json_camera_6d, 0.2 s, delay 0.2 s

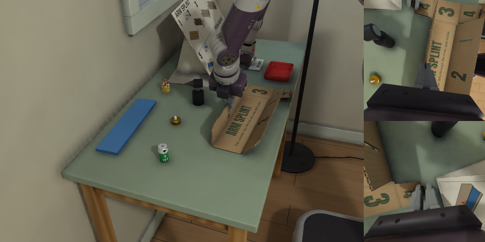R 169 -137 1208, -23 83 52, -89 -39 23, 13. L 143 -56 1014, 18 53 83, 90 25 -35, 2. Base. Camera 620, -6 -81 -58
{"right": {"position": [0.169, -0.137, 1.208], "rotation": [-0.387, 0.410, -0.826, -0.894, -0.387, 0.227], "gripper": 0.013}, "left": {"position": [0.143, -0.056, 1.014], "rotation": [0.393, -0.809, 0.436, 0.903, 0.249, -0.351], "gripper": 0.002}, "base": [0.000, 0.000, 0.000]}

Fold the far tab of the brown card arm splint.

{"right": {"position": [0.166, -0.148, 1.203], "rotation": [-0.408, 0.392, -0.824, -0.910, -0.252, 0.330], "gripper": 0.026}, "left": {"position": [0.143, -0.049, 1.021], "rotation": [0.382, -0.811, 0.444, 0.909, 0.243, -0.337], "gripper": 0.000}, "base": [0.000, 0.000, 0.000]}
